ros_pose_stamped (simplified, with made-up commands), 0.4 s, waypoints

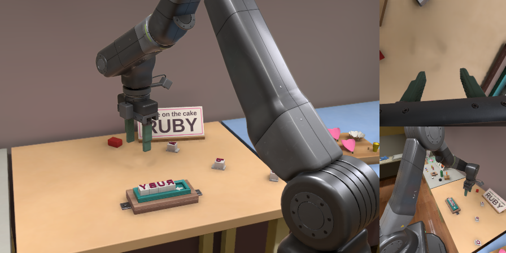R 607 195 78, -1 -1 -100, -90 -43 1, 60. Base. Camera -435 397 587, 87 -28 -40, -30 -95 3
pose: {position: {x: 0.6067, y: 0.1950, z: 0.0784}, orientation: {x: 0.844, y: -0.536, z: -0.001, w: 0.004}}
gripper: {position: 0.0598}
base: {forward: 0.0000, left: 0.0000, turn_left: 0.000}

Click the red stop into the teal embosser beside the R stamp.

pose: {position: {x: 0.7484, y: 0.2297, z: 0.0553}, orientation: {x: 0.911, y: -0.413, z: -0.001, w: -0.002}}
base: {forward: -0.0001, left: 0.0000, turn_left: 0.000}
